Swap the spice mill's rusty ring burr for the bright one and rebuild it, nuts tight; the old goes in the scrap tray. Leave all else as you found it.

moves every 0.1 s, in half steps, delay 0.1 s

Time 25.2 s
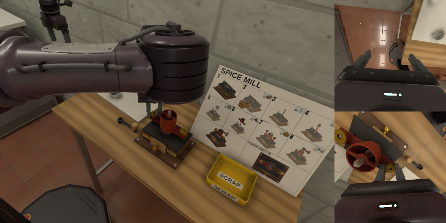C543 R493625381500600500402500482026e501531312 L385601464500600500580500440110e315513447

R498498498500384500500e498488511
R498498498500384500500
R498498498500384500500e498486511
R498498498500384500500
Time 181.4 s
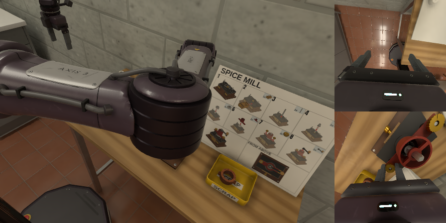C543 R520626362500600500485500599026e499537294 L385601464500600500580500440110e315513447

hold
R498498498500504500510
R498498498500504500509
hold
hold
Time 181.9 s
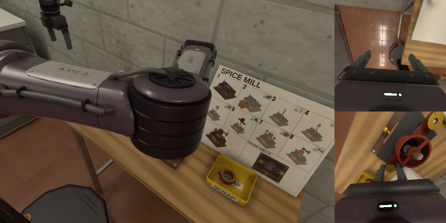C543 R520626362500600500487500599036e499537294 L385601464500600500580500440110e315513447

hold
hold
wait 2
R498472500502462500500
R498444500502428500500e498478500
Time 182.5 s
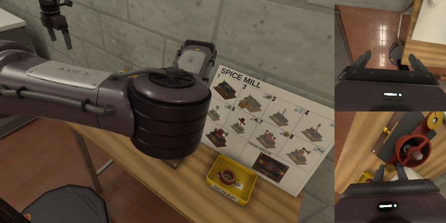C543 R520624362500600500476500597035e499536293 L385601464500600500580500440110e315513447

R496428501500426500500e499462504
R492422502498432500500e499458506
R484426510500432500500e497448513
R464438524500424500500e497446523
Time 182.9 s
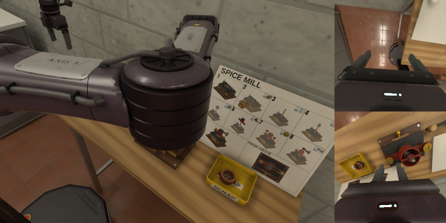C543 R518608363500600501428499570035e498527293 L385601464500600500580500440110e315513447

R443452539500418498500e499456535
R422474555500416498500e504466548
R413498561498416500500e505472564
R418516558498416500500e504478569
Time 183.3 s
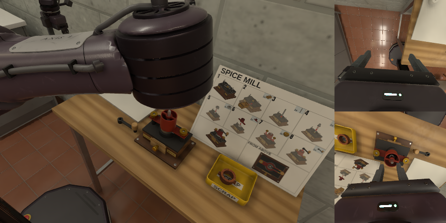C543 R503602374500600500401500512035e499519302 L385601464500600500580500440110e315513447

R436536546500416500500e504492558
R461562527502416502500e505508544
R482576510500416502500e505514534
R494570501502416500500e505522525
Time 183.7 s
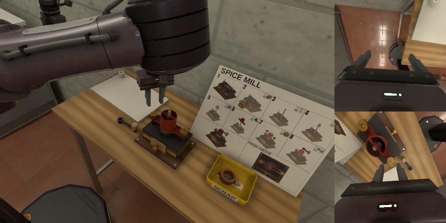C543 R493612381500600499410500456035e499518311 L384601464500600500580500440110e315513447

R500550498502428500500e505522515
R500524498502462500500
hold
R498496498500500500500
